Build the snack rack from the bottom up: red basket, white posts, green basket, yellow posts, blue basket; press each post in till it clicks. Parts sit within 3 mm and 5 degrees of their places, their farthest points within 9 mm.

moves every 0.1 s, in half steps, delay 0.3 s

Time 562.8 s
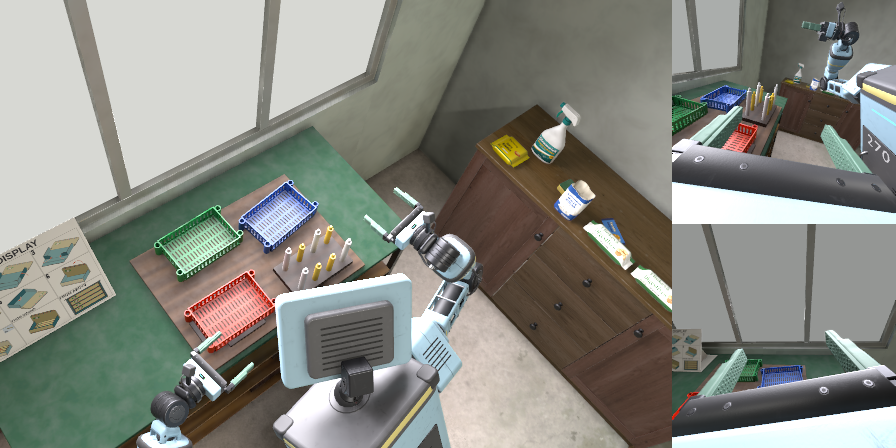C558 R582821464429507570568483571110e661879446 L494872373565506576576499435110e462910266

hold
R500494500 L500494500
R502478499e500480500 L500478500e501482502
R503460497e501464498 L501460498e504464501
R502450499502500501500e503454497 L501450498501500502500e504454501
R500450500e507450496 L502450501e501454502
R500454500e507450496 L500454500e503456503
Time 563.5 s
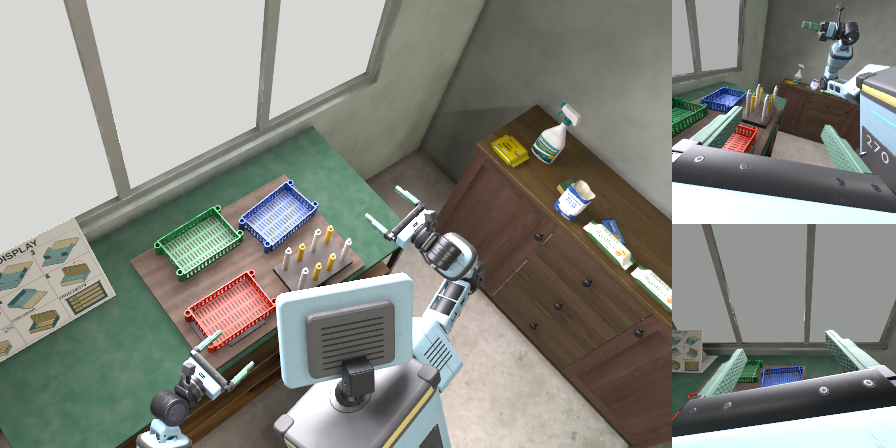C558 R582816464429507570568483571110e662874446 L494867373565506576576500435110e462906267

R498464499e501464498 L500466500e509462498
R497484503498500499500e494484500 L498484501499500498500e512474495
R497500503
R498504501 L499504502
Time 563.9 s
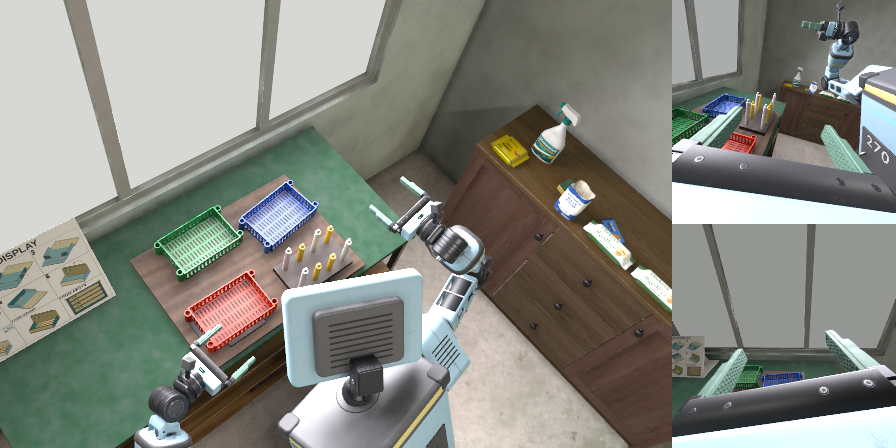C558 R582806464429506570568483571110e663866445 L494857373565507576576501435110e462898267

hold
hold
R500498500
B501498497
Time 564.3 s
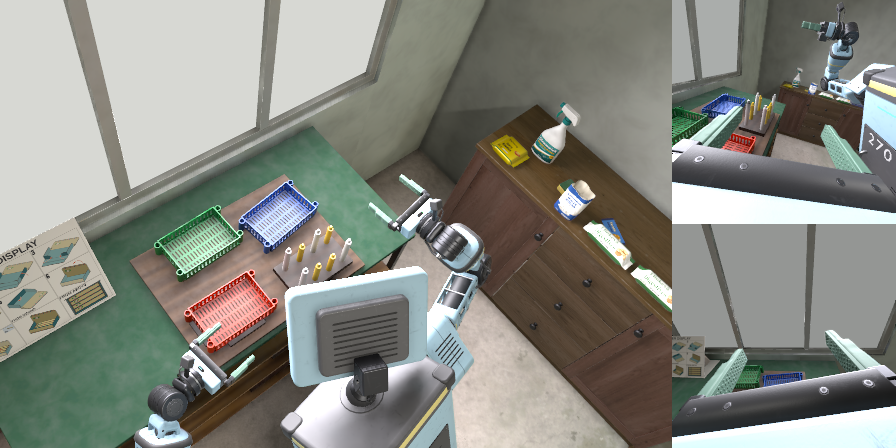C558 R582806464429507570568483571110e662864445 L494857373565506576576499435110e464895267

B504491489
B508483479
B511476471
B512472468
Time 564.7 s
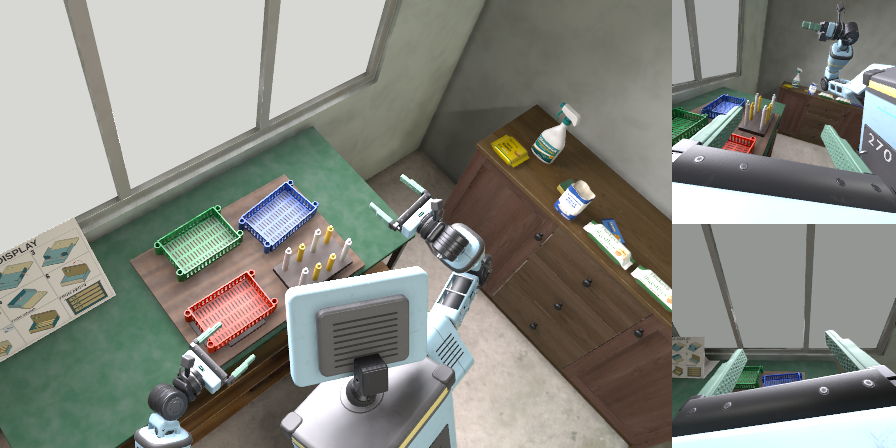C558 R584805465430507571569483570110e664864445 L495856375566506575575500434110e463895270

B512473469
B510478474
B506486482
hold
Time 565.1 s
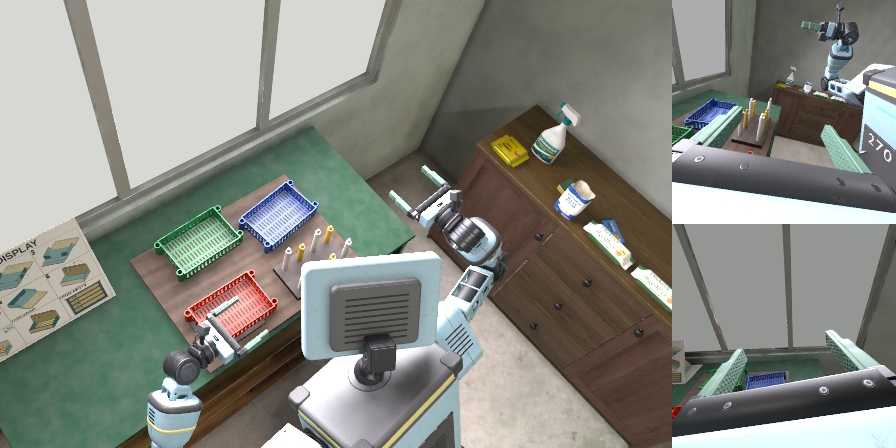C558 R600806476436507576574483565110e676864449 L504857394572506569569499428110e463895288

hold
hold
hold
hold
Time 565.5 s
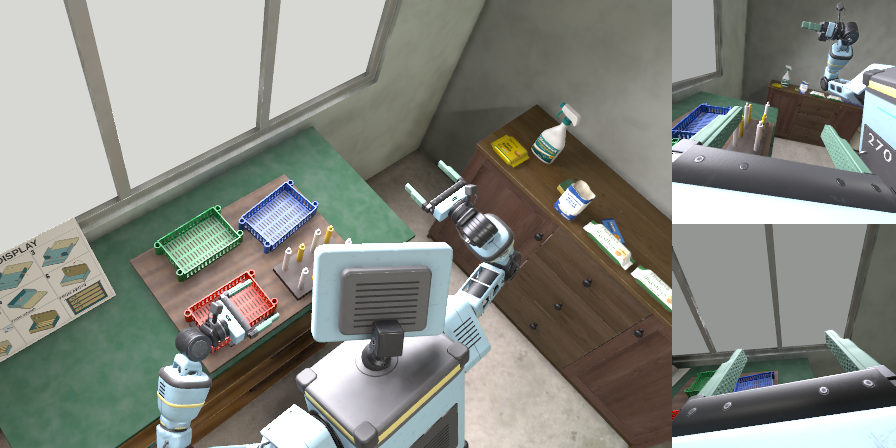C558 R609806481439507579577484561110e685864450 L509857403575507566566499425110e464895302

hold
hold
hold
E510499
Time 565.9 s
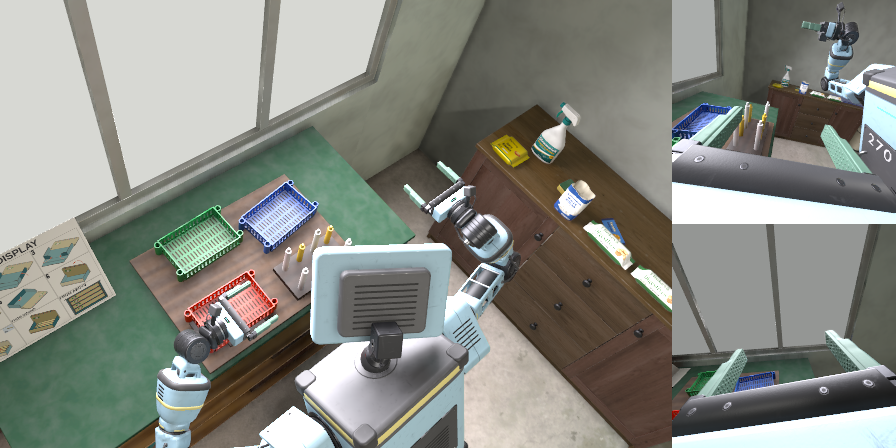C558 R608806481439507579577483561110e685864450 L509856402575506566566499425110e464895301

E535495
E568490
E594487
E604485
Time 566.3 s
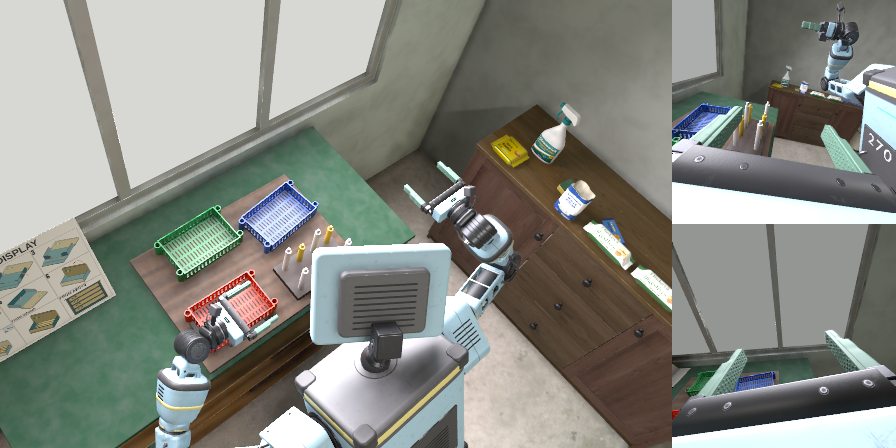C558 R608806481439507579577483561110e685864450 L509856402575506566566500425110e464895301

E594487
E565491
hold
hold
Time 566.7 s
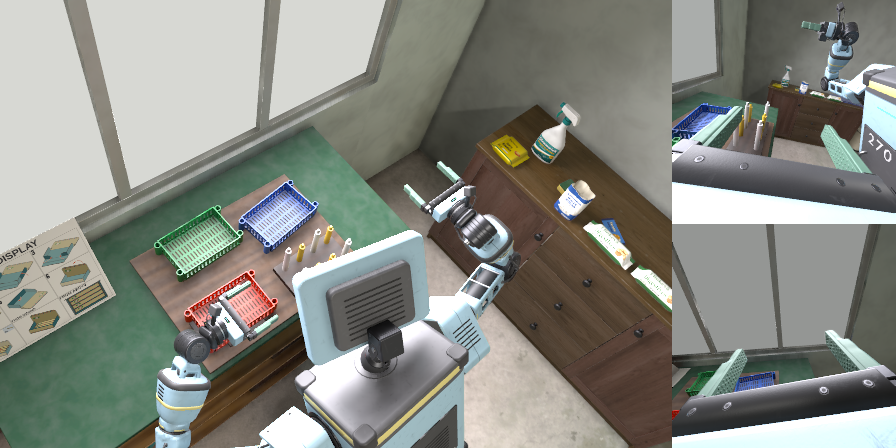C558 R608805481439507579577483561110e685864450 L509856402575506566566500425110e464895301

hold
hold
hold
hold
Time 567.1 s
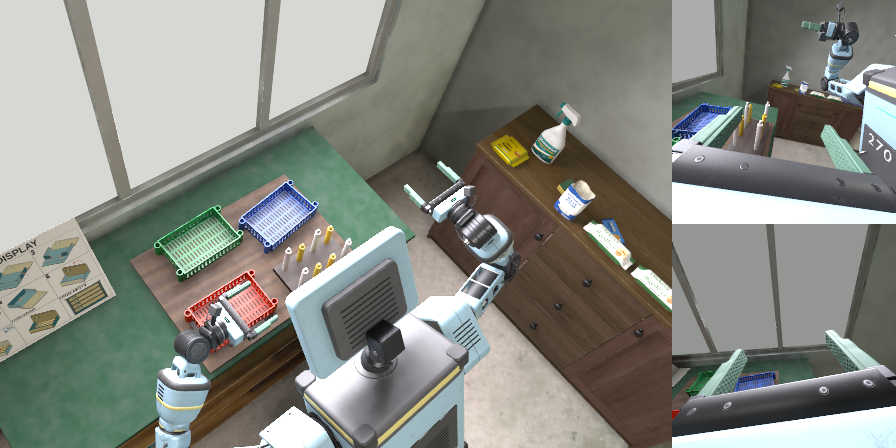C558 R608805481439507579577483561110e685864450 L509856402575506566566500425110e464895301

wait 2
L499502502502500501500
L497502503503500505500
L498502506505500507500
L496504507508500509500
L495506509511500512500e497496503
L494506510511500515500e496492502
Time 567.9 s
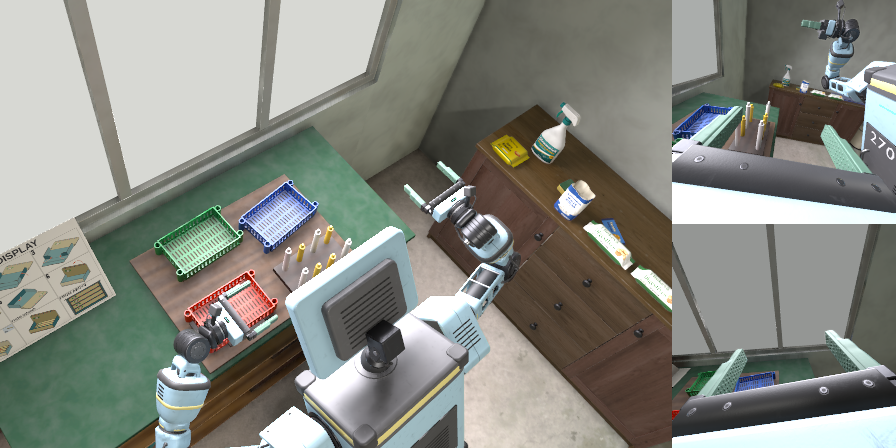C558 R608805481439507579577483561110e685864450 L508857403575507566566503425110e464895302

L492508512511498518500e496494505
L493510515514500520500e498498506
L491512516517500523500e498496509
L490510518519500524500e498494509
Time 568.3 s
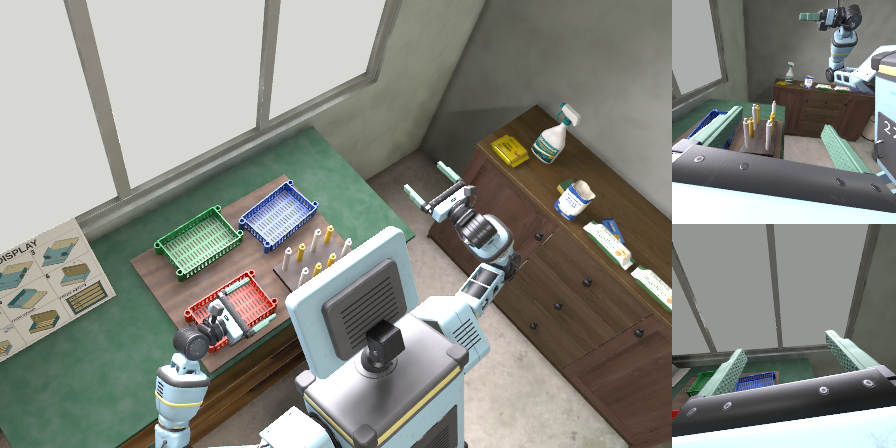C558 R608805481439507579577483561110e685864450 L507858405573510567566517426110e463894303

L488514516519502527500e496494510
L487514518521502531500e495494512
L486516522524502534500e497494513
L485516524524502537500e497492513
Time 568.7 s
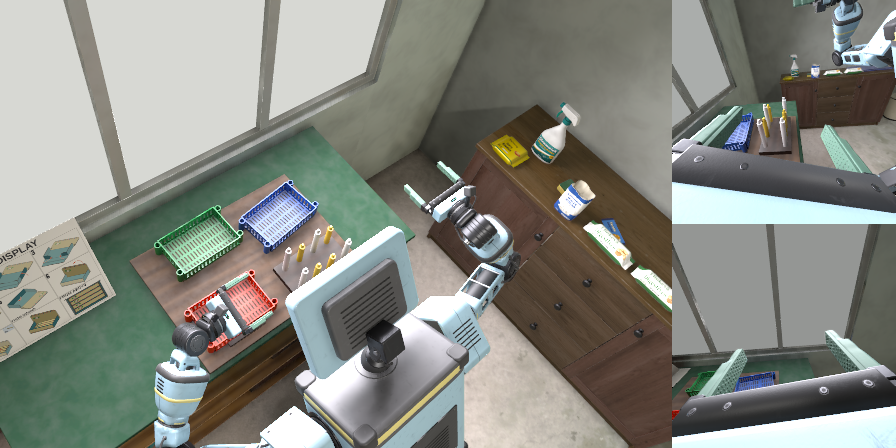C558 R608805481439507579577483561110e685864450 L505860408572513569561536429110e463893304

L485518524523504538500e495490515
L485518524524504539500e495490515
L482520524526506544500e495490515
L481520525526508546500e496488517
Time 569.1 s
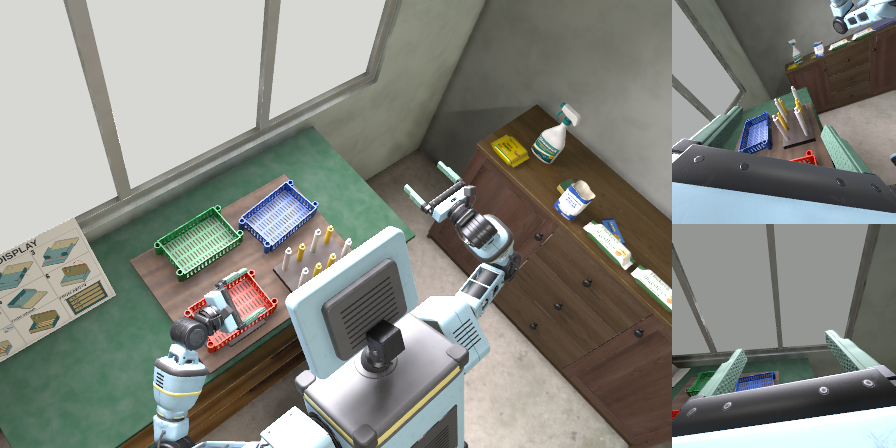C558 R608805481439507579577483561110e685864450 L501865414568521570544565438110e462891308

L479522527526508546500e496488517
L479522527528510548500e497488516
L476522527526512552500e496486517
L474522527527512555500e496484517
